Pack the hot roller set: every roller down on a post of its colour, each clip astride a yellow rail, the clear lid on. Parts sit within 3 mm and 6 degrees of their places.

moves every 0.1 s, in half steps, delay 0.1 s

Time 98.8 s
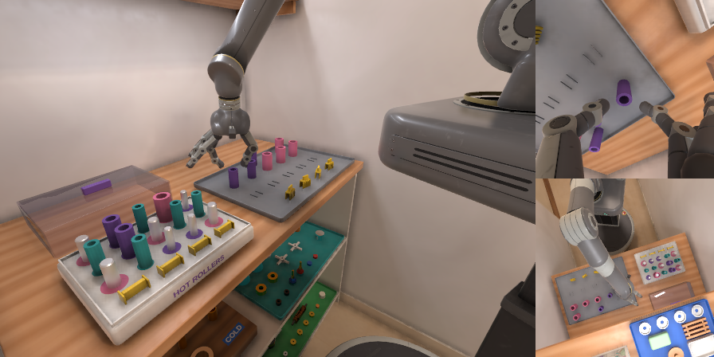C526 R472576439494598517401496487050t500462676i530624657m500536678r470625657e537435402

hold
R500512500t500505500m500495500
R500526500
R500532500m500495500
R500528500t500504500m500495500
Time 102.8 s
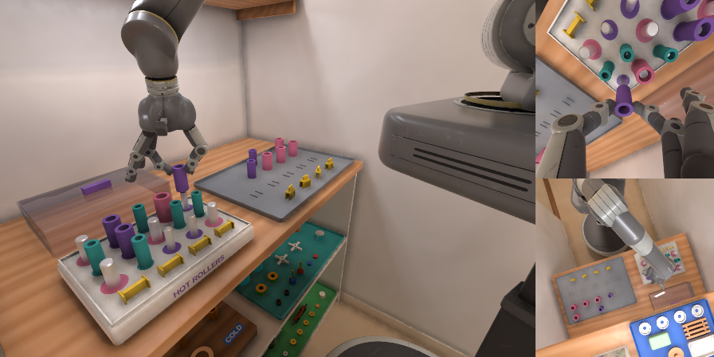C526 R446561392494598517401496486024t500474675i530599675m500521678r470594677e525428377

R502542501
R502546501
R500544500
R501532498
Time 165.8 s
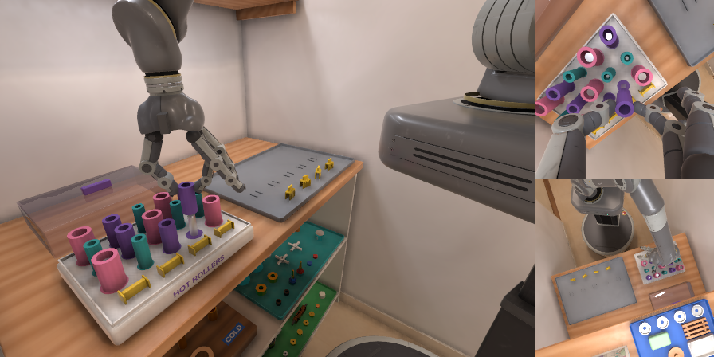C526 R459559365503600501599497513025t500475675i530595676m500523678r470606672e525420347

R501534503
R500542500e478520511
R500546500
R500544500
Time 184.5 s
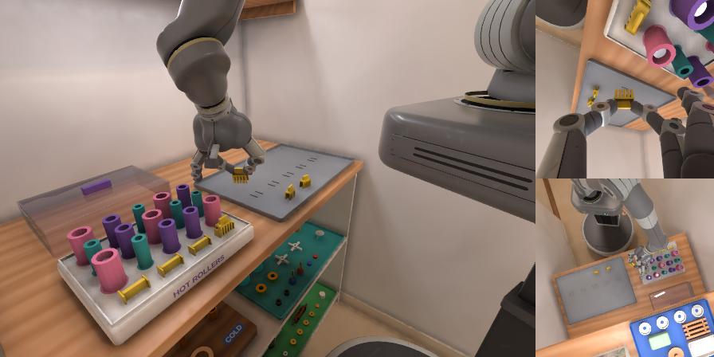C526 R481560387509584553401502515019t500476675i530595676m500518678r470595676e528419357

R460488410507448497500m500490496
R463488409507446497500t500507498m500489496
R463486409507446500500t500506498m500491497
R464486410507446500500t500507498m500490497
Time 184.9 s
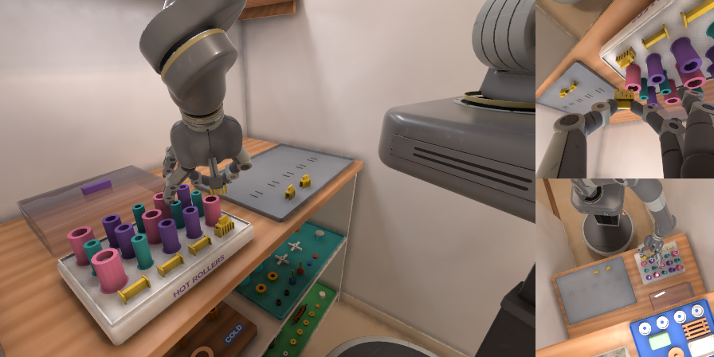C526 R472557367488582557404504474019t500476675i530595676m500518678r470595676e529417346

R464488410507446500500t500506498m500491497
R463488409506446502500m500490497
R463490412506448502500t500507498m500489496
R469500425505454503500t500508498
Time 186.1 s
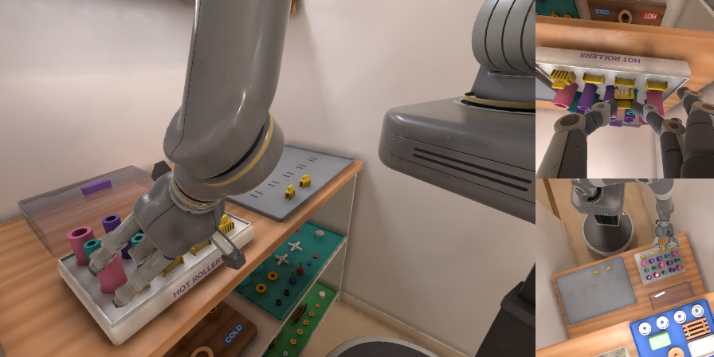C526 R458571336452576544439507421019t500477676i530595676m500519678r470595676e520427331

Rt500503499i500502499m500495499r500502499
Ri500506497r500506497
Ri500508496r500508496
Ri500508496m500494498r500507496
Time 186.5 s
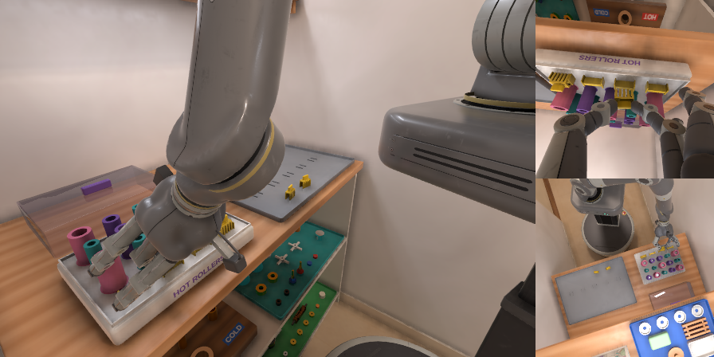C526 R458572336452576543439507421020t500476676i530598675m500520678r470598675e519428331

hold
R500502500i500503498r500504498
R502506501
R501508503501498498500
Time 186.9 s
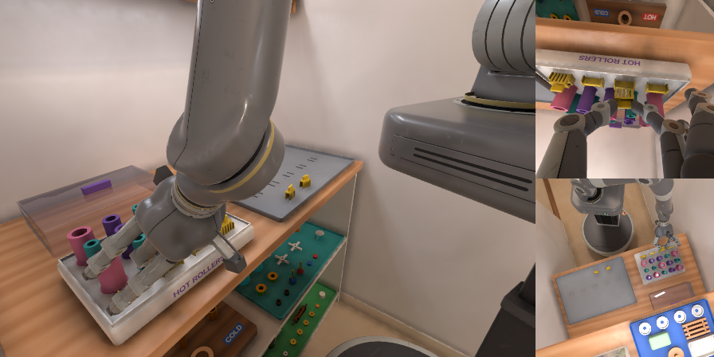C526 R458572336452576543439507421020t500476676i530604671m500520678r470604672e518428331

R501508503
R500506500499500502500
R502506501493500507500
R501506506486500510500
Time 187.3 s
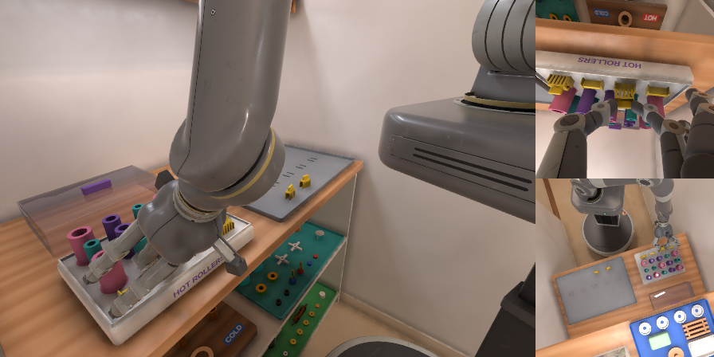C526 R458574336451576542440506420020t500476676i530605671m500520678r470606671e517429331

R499504509486500510500i500501500
R496504509489500505500
R496504509487500491500t500504499i500499501m500493498r500499500
R492504509482500480500t500503499i500499501m500494498
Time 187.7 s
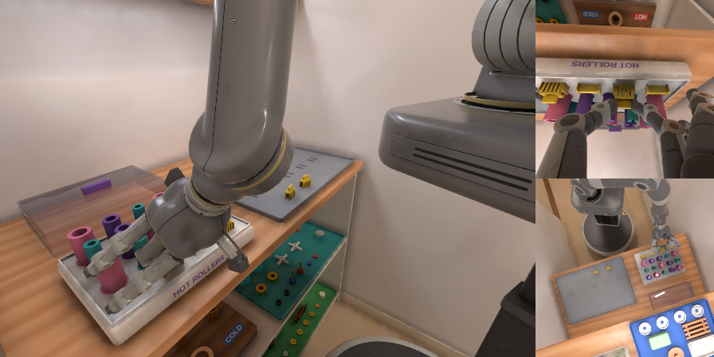C526 R458575337448577536439496420020t500476676i530606670m500520678r470606671e517429335

R489506512479494474500t500504499
R490510510479488471500t500505498i500498501m500492497r500499501
R490510508481486475500i500496502m500491497r500496502
R491508506484490482500t500506498i500495503m500490496r500493504
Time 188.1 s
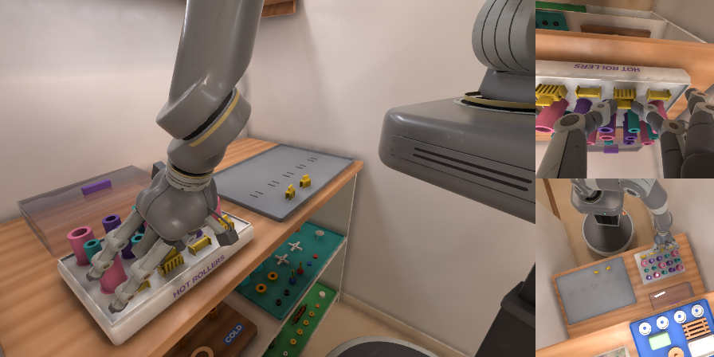C526 R456578339463591521443496418020t500476676i530604672m500519678r470605671e519426345

R495504504490494490500t500507498i500494503m500488496r500493503
Rt500508497i500495503r500494503
Rm500488496
Rt500506498i500497501m500489496
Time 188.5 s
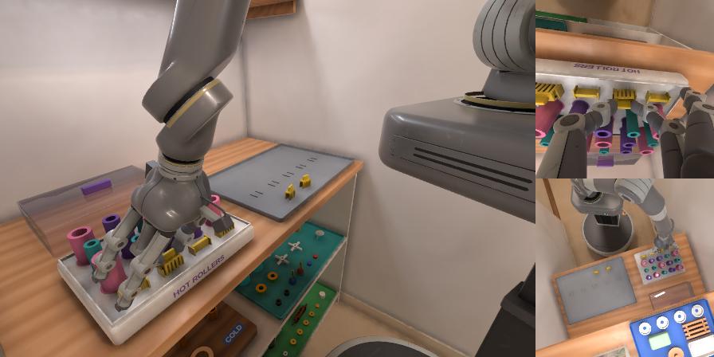C526 R455578340468594514446495416019t500477675i530598675m500519678r470597675e519426350

Rt500504499i500498500m500493498
R500502500t500501500i500501500m500498500
R500504500t500499500m500501500r500501499
Rt500498500m500502500
R500502500t500496500m500503500
R500490500t500495500m500504500
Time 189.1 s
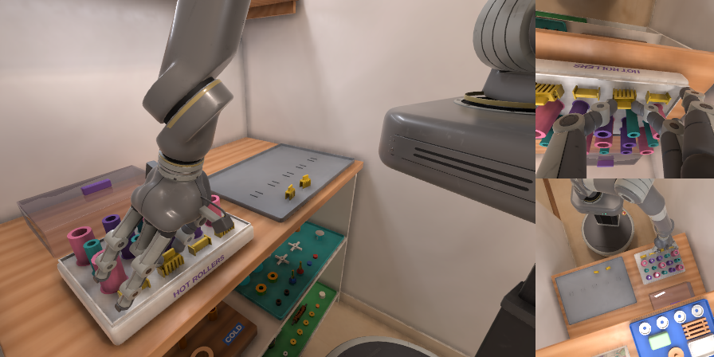C526 R455579340468594514446494416022t500476675i530598676m500521678r470596675e519426351

R500474500t500487500i500512493m500513499r500512494
R502450504t500490500i500518488m500511499r500516491
R506432509499500497500t500495500m500507500r500520487
R519438525i500513490r500517488
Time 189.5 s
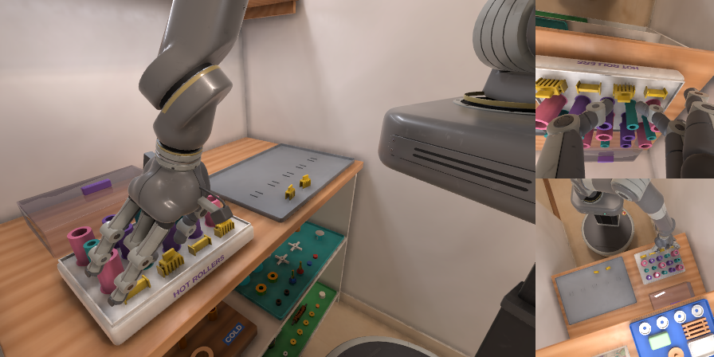C526 R455573340468594514446494416041t500466675i530607670m500530678r470606670e523423352

R533460544496500495500i500511491r500512491
R548488564496498492500
R561508580494498491500i500505496r500503497
R567518587494498491500r500502498
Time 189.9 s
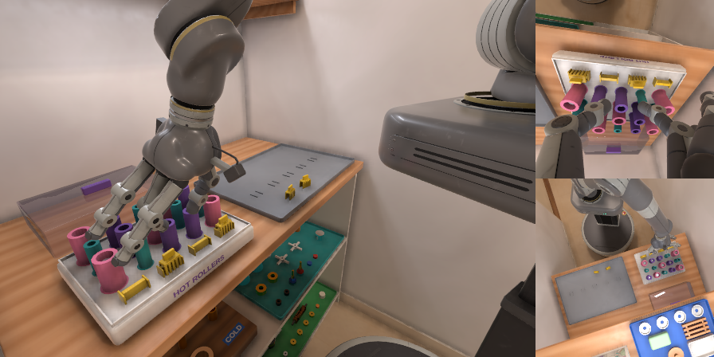C526 R462564349471595512446495416044t500465675i530622659m500533678r470622659e533415360

R567518587495498489500
R567518587493498488500i500501500
R566520588492498490500r500501500
R567520589494498491500
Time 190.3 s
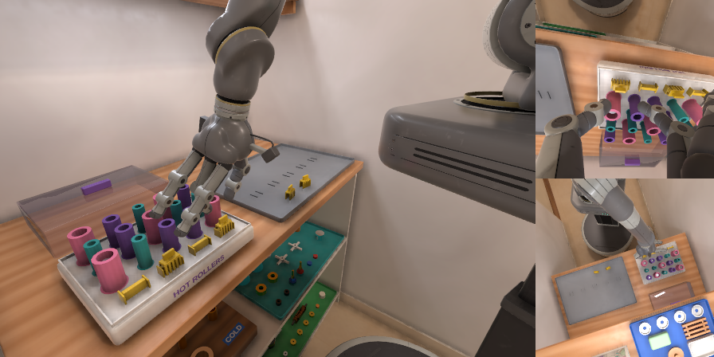C526 R475567365477597508448495415044t500465675i530624657m500533678r470624657e540414373

R567518587495498489500
R568518585495498489500
R567520587494498491500i500502498
R567520587494498491500
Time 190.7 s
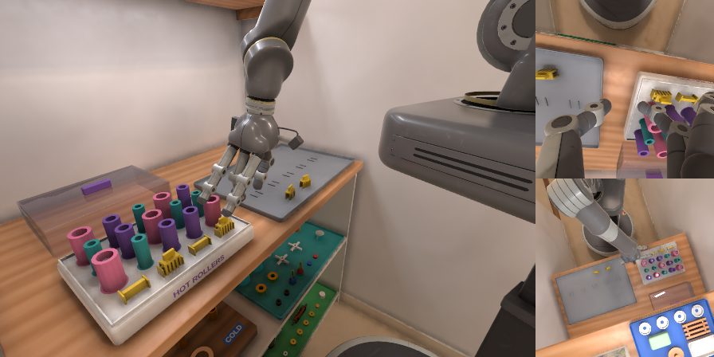C526 R491571387485599503449495414044t500465675i530623659m500533678r470625657e550417390

R566518588495498489500
R567518587495500489500
R564520584494498491500i500503497
R556522574496498492500
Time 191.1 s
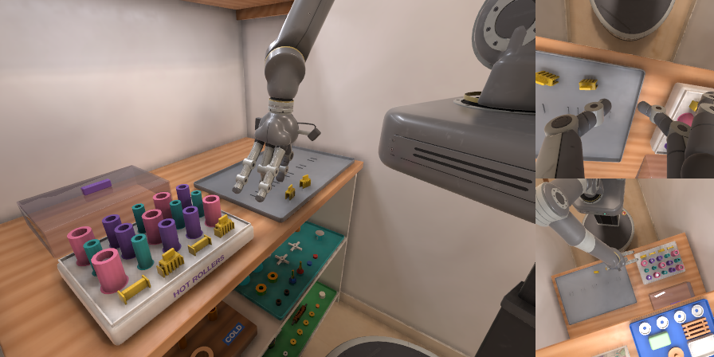C526 R506576406492600498450495414044t500465675i530623659m500533678r470625657e563422406

R544524559497500493500
R527520535499500494500
R513516516
R504508508
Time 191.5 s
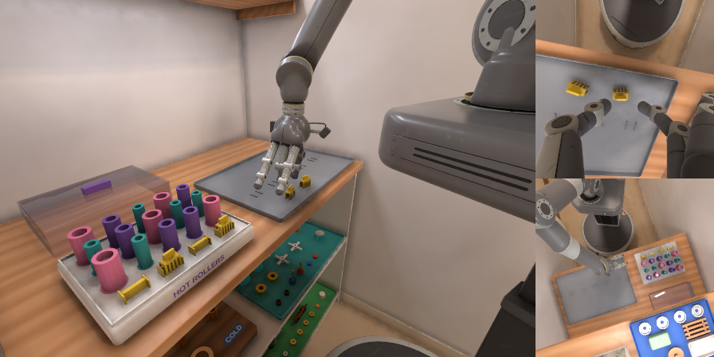C526 R516580419496600495450494413044t500465675i530622659m500533678r470625657e571428414

hold
hold
hold
hold
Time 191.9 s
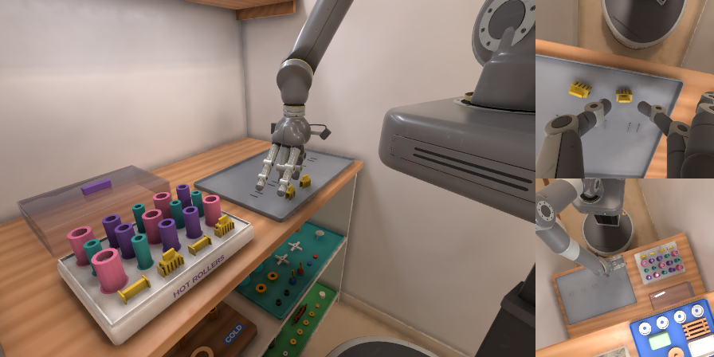C526 R517582420497600495450495413044t500465675i530622659m500533678r470625657e570429415

R498512499500498500500t500504500i500502498m500495500
R498524496500496500500
R497528498t500504500m500495500
R500522500t500504500m500495500
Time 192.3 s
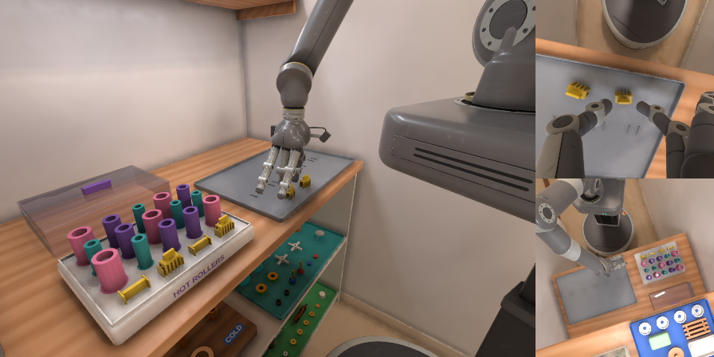C526 R516583420497600495451495413040t500467675i530622660m500530678r470625657e568431416

R501512498t500504500m500495500
R500504500t500504500m500495500
Rt500504501m500495500
Rt500504501m500495500
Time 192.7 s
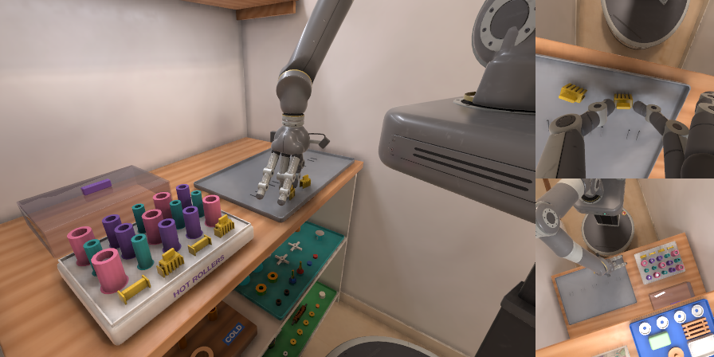C526 R516587419497600495452495412029t500472675i530621660m500524678r470625657e566433417

Rt500504500m500495500
Rt500501499m500497499
Rt500504498i500501499m500493497r500498502
Ri500498501m500492497r500495504
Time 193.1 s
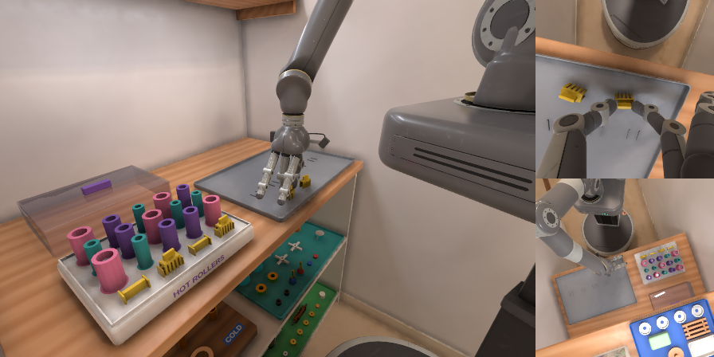C526 R516587419497600495452495412023t500474676i530621660m500521678r470625657e566432417

R500498500t500505499i500497502r500494505
R500488500i500498502r500494505
R498474499t500506499i500499500m500493498r500492506
R490454493502500501500t500506498i500500499m500491497r500492506
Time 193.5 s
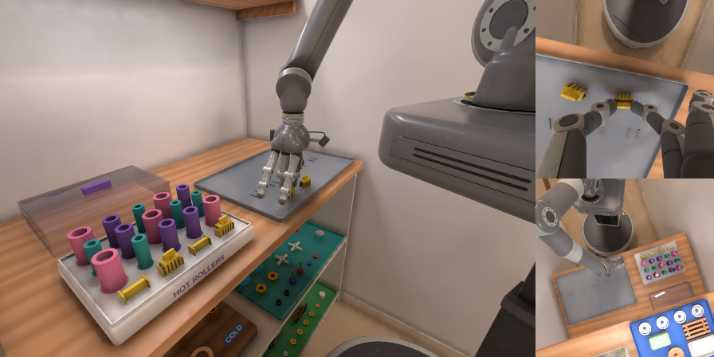C526 R516586420497600495452495413020t500475676i530614666m500519678r470619662e567432416

R478440483t500507498i500499501m500490497r500493505
R458444466505502503500t500508498i500499500m500488496r500492505
R438454453508504506500i500499500r500493505e473468458
R425464439508506506500r500493504e457472454
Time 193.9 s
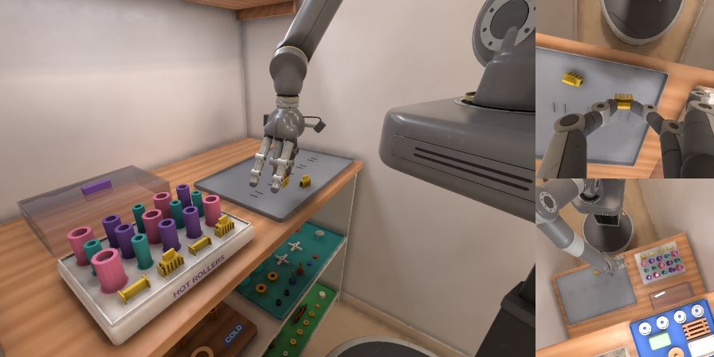C526 R509574414495600499451496413019t500476676i530608670m500518678r470608670e568424409

R424470431509506508500t500508497i500502499r500494503
R426472423510504510500r500497501
R432470415510504510500i500504497r500496502
R439470412509506508500m500488496r500495502
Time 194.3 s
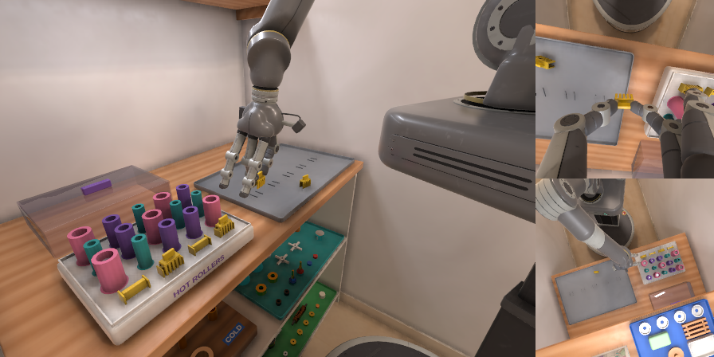C526 R493567399489599507448500415019t500477675i530606671m500519678r470602673e557418397

R444470411509506508500
R449472407510504510500r500496502
R453472402510504510500
R457470400510504507500
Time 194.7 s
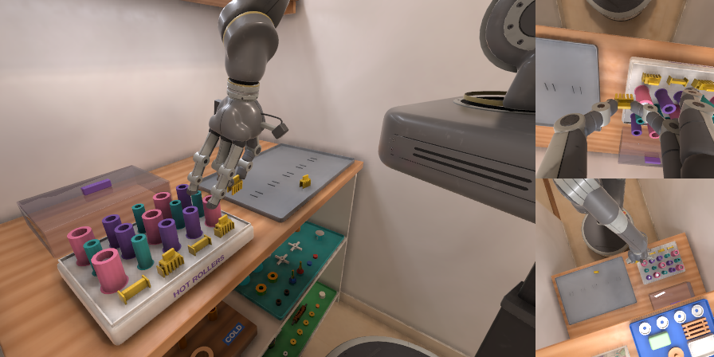C526 R482561381484598514444502417019t500477675i530602674m500519678r470597675e548412379

R458472401510504507500
R460476405510504507500
R463486412510504507500
R473508433508502506500
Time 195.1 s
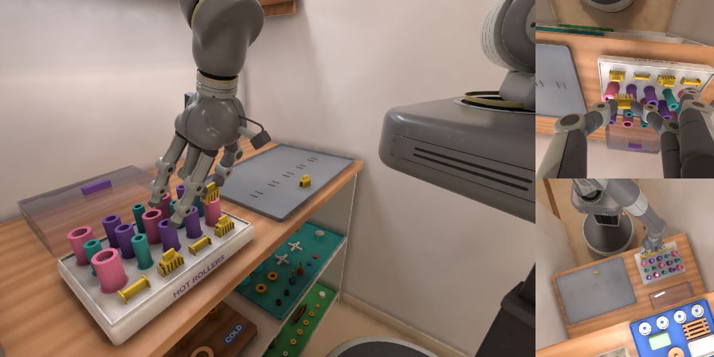C526 R471555357479595523441506420019t500477675i530602674m500519678r470596676e543410364

R483532457505502503500e455524481
R491552482
R496566495
R500560500
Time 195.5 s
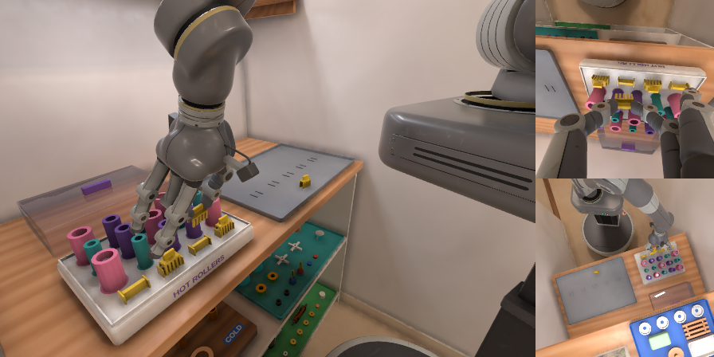C526 R468561350477594527439508421019t500477675i530602674m500519678r470596676e533415358

R501546498
R502526501
R502510501
R502502501
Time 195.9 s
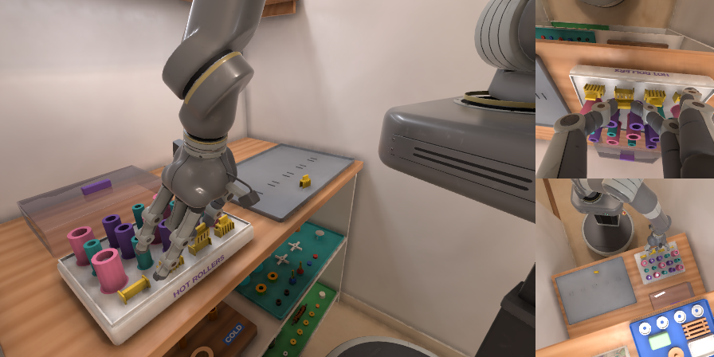C526 R468572349477594526439507421019t500477675i530602674m500519678r470596676e525421357

hold
R500500500
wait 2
R499502502
R498506503
R499508502
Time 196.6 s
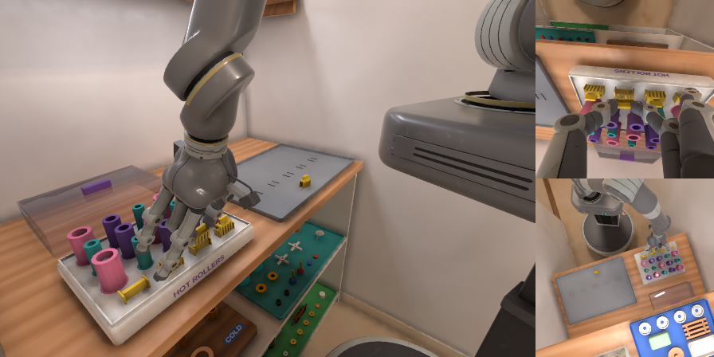C526 R468572349477594526439507421019t500477675i530602674m500519678r470596676e525421357

R499508502
R501506503494500505500
R501506506488500511500
R502504508488500511500
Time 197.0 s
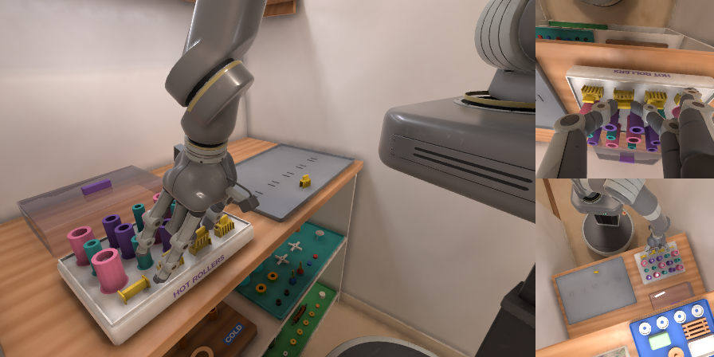C526 R468574350476594524439505421019t500477675i530602674m500519678r470596676e524422358

R500504510488500507500
R494504508489500495500e505504535
R493504510486500485500e501514552
R492506509484498482500
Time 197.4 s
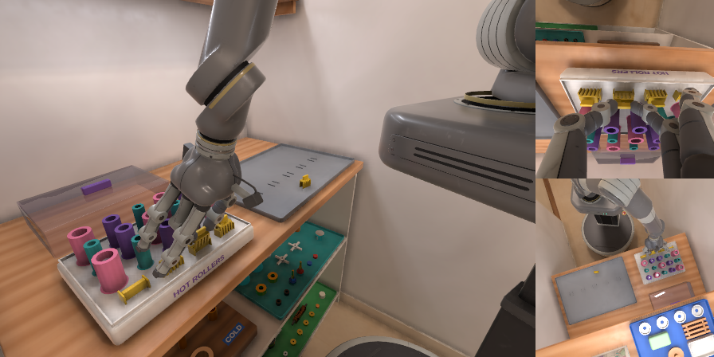C526 R467575351473595516439496421019t500477675i530602674m500519678r470596676e526422362

R490508508483494479500
R491510506484490477500
R493510507483490479500
R493510507485490480500
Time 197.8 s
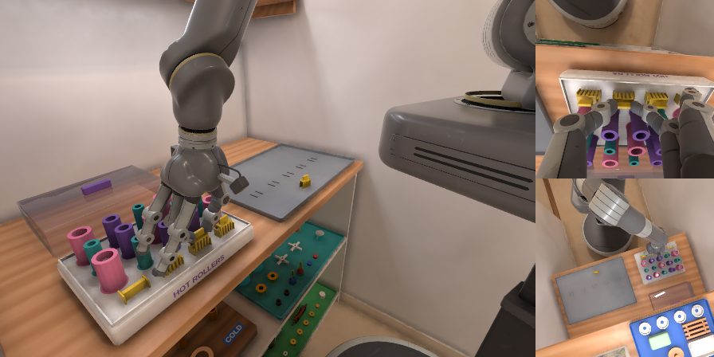C526 R466577353485599506441496419019t500477675i530602674m500519678r470596676e525428378

R495508504489492488500
R497504501
R500502500498500499500
hold
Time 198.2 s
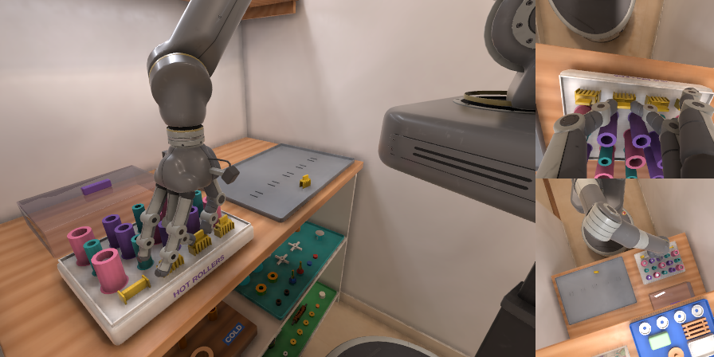C526 R465578354497600496446495416019t500476675i530602674m500519678r470596676e524435388

hold
Rt500507498m500489496r500499500
R500504500t500503499i500503499m500495498
Rt500499500i500501500m500501500r500501500
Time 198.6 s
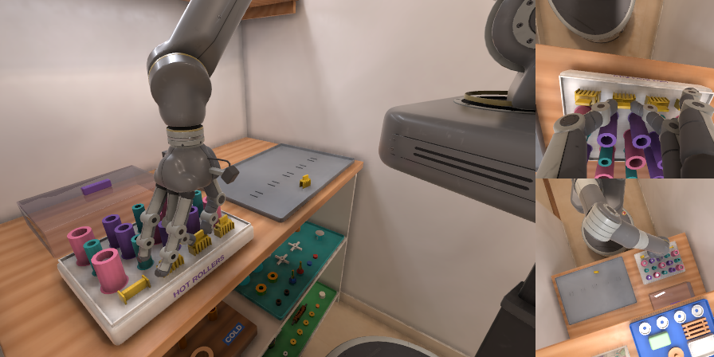C526 R465578353497600496446495416019t500476675i530602674m500519678r470595676e524436388

R499502502t500498500m500502500r500501500
R500490500t500497500m500503500
R502476501t500496500m500504500
R508460510t500495500i500509494m500506500r500511494
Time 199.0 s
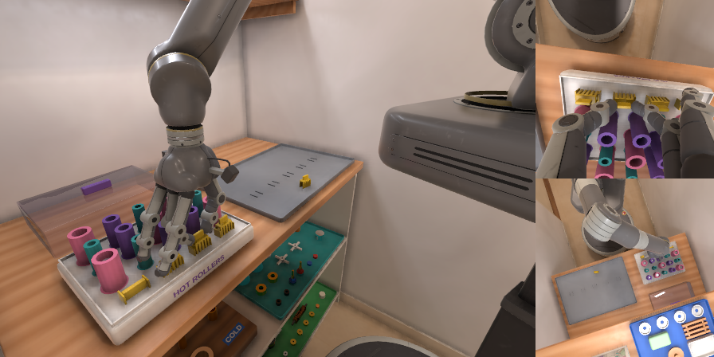C526 R465578354497600496446495416023t500475675i530602674m500521678r470596676e525435388

R519450522500502500500t500498500i500512492r500517490
R536462544500506500500i500518488r500520487
R551482564500508500500i500513490r500516489
R561500578500508500500i500507494r500512491
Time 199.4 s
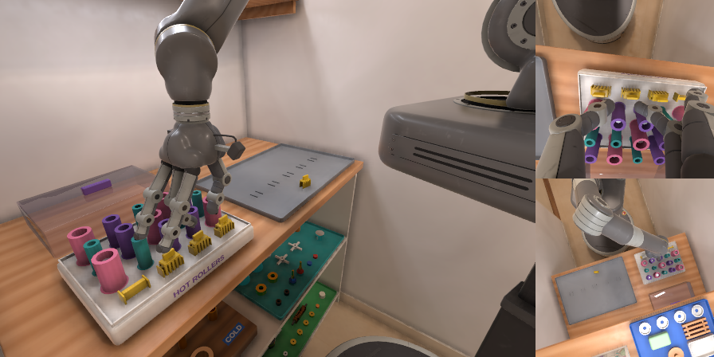C526 R469569359497600496444495417032t500471676i530610669m500527678r470611668e533428390

R565508586500510500500i500509492r500508494
R570510586499510497500
R570510586499510497500i500506495r500502498
R568512588500510500500
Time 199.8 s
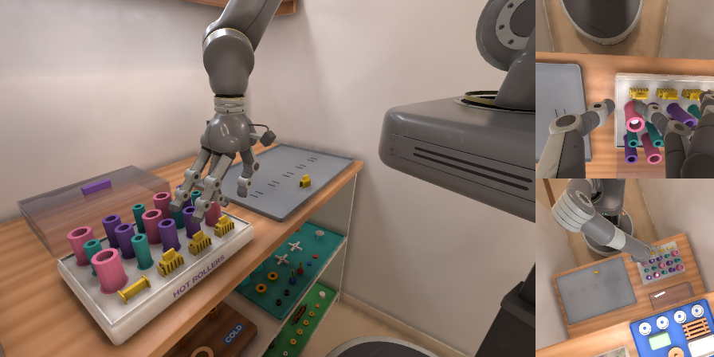C526 R483569377497600496438495421033t500471676i530622659m500527678r470624658e545424397

R568512588500510500500r500502498
R570510586501510498500e558500532
R570510586501510498500r500504496
R568510588500510500500
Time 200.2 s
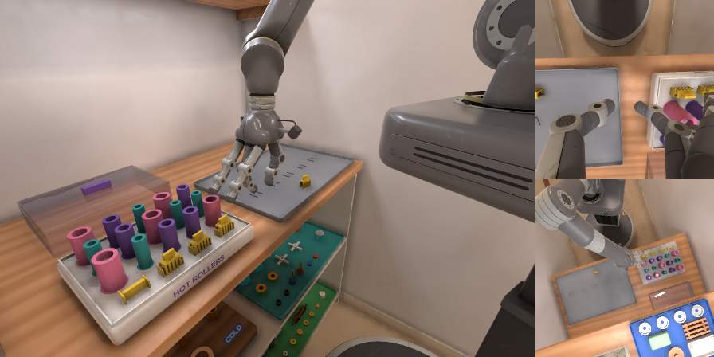C526 R498572396496600496433495426033t500471676i530624657m500527678r470622659e558423404

R567510587500510500500
R568512588500510500500r500504496
R568512588501510498500r500503497
R568512585501510498500
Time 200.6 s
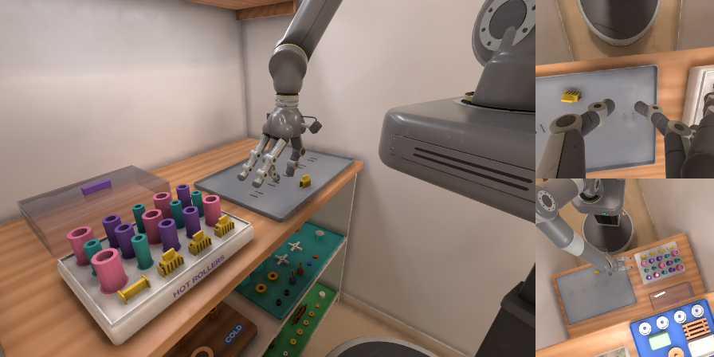C526 R511574413496600496428494431033t500471676i530624657m500527678r470622660e571424410

R566512581500510500500
R555518572502508501500
R545524555501506498500
R525524531501504498500r500503497
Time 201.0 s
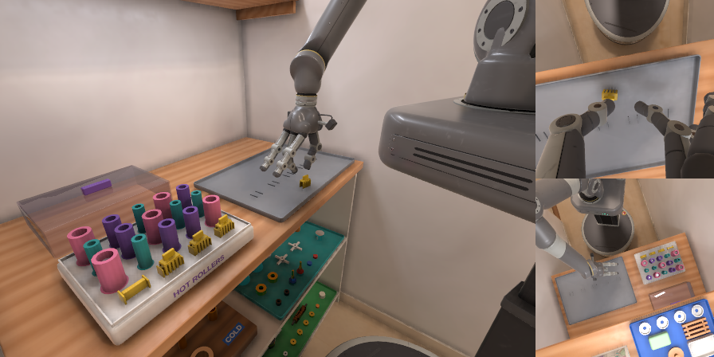C526 R525577432496600496423494436033t500471676i530624657m500527678r470621660e582427416

R510518514
R504510505
Rr500503497
R498500499
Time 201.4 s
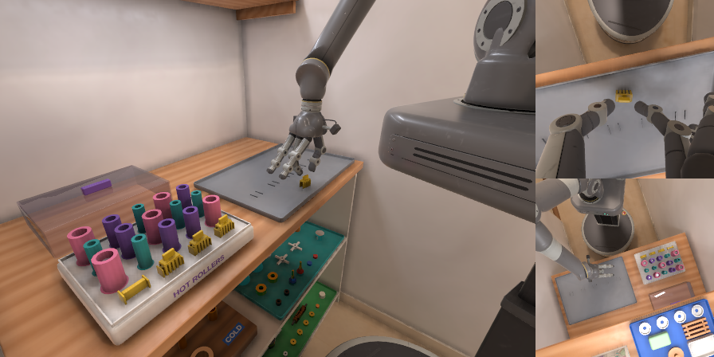C526 R530582438496600496422495438033t500471676i530624657m500527678r470620661e584431419

Rr500503497
Rr500503497
Rr500503497
R500502500m500499500r500506494
R500510500500502500500r500505496
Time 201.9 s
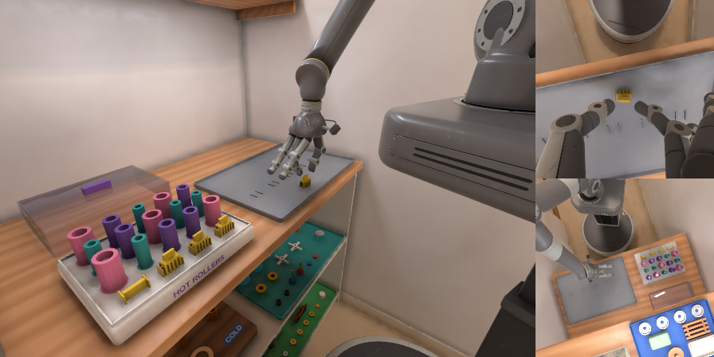C526 R530582438496600497422495438033t500471676i530624657m500527678r470617663e583430418

R501520498
R501524498r500505496
R501520498r500504496
R500512500r500503497
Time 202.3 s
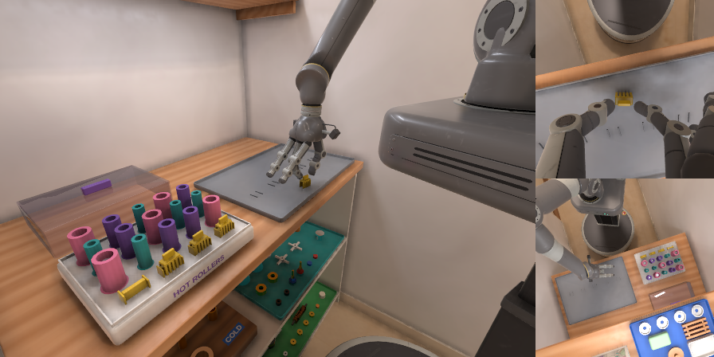C526 R530585438496600497421495439032t500471676i530624657m500526678r470621660e582433420

R500504500r500503497
Rr500505496
hold
Rt500503500m500496500r500503497
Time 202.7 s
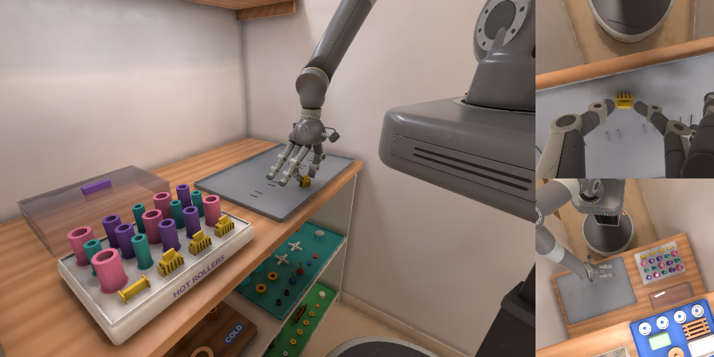C526 R530587438496600497421495439032t500471676i530624657m500526678r470622659e581434421

Rt500504500
R500502500t500504500m500496500
Rt500504500m500496500
Rt500504500m500496500
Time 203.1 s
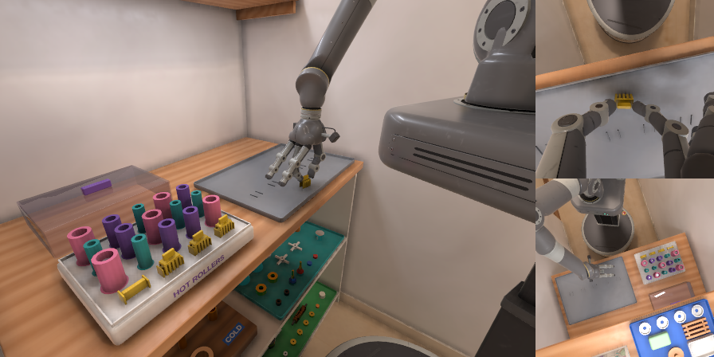C526 R530587438496600497421495439025t500474675i530624657m500523678r470625657e581434421

Rt500504500m500495500
Rt500501500m500497499r500499501
R500498500t500504499i500495504m500492497r500495505
R500488500t500507497i500493506m500488495r500493506
R500472500i500492506r500493506
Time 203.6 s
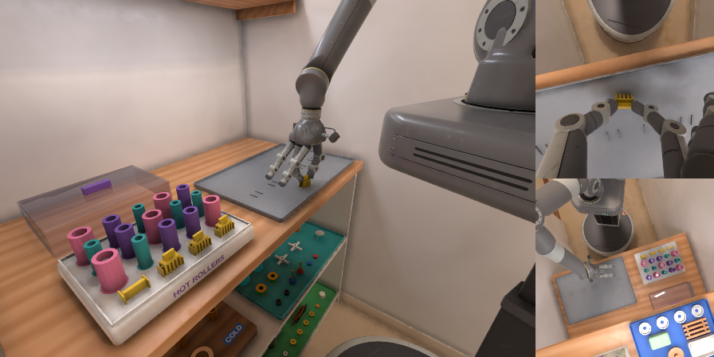C526 R530587438496600497421495439021t500476676i530623658m500520678r470624658e581434421

R501446498t500509497i500492506m500488496r500492506
R498424499i500492506r500492506
R488418492t500508498i500492505r500492506e532458464
R474428482496500499500i500492505r500492505e519468469
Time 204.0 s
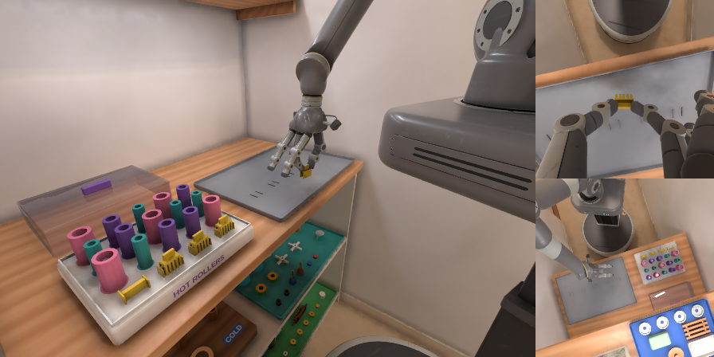C526 R530576437496600497421495439019t500477675i530614665m500519678r470614666e585426415

R449450468494498498500i500492505r500492505e488482482
R427470455492496497500i500492505r500493504e465496495
R413484443492494497500i500492504r500493504e450508502
R410490436492494497500i500491504e445514506
